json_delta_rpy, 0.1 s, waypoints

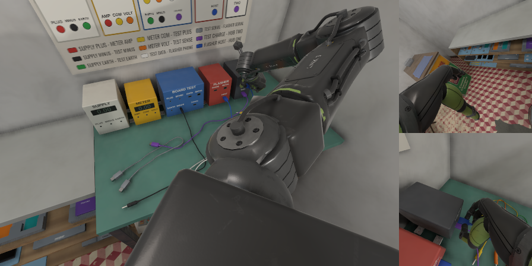R 128 -789 77, 33 -25 -91, -70 -71 -6, 4, tips 18 33 106, 18 59 108, 6 45 63, -10 43 56, -22 42 51. L 329 327 259, 0 0 -100, -100 0 0, 96, tips 15 12 123, 21 -106 124, 4 -106 125, -13 -107 122, -28 -104 102. Base. Head -67 50. Camera 47 -71 575, 26 -60 -76, -92 -39 0

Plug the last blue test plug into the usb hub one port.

{"right": {"position": {"x": 7.7, "y": -3.5, "z": 0.5}, "rotation": {"roll": -0.1, "pitch": -0.4, "yaw": 0.4}, "grip": 0.00, "thumb": {"thumb_x": 2.9, "thumb_y": 18.4, "thumb_z": -9.5}, "index": {"index_x": 4.6, "index_y": -19.6, "index_z": -14.1}, "middle": {"middle_x": 0.0, "middle_y": 0.2, "middle_z": -0.1}, "ring": {"ring_x": -0.5, "ring_y": 0.2, "ring_z": -0.7}, "little": {"little_x": 0.4, "little_y": 0.0, "little_z": 0.2}}, "left": {"position": {"x": 0.9, "y": -1.0, "z": -0.1}, "rotation": {"roll": 0.2, "pitch": 0.1, "yaw": 0.0}}, "base": {"forward": -0.1, "left": -0.3, "turn_left": 0.1}}
